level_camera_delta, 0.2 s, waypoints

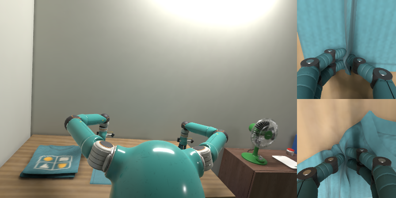R 342 651 1366, -1 100 0, 16 0 -99, 1, tips 0 -12 146, 12 6 146, -12 7 147. L -252 650 1272, 0 100 0, 16 0 -99, 0, tips 0 8 146, 12 -8 147, -12 -8 148. Base. Camera 669, 3 18 98, 99 -14 0

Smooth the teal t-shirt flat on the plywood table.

R501504501500500500499t500524487i500482491m500483491 L500505500499500500500t500475486i500520490m500518490
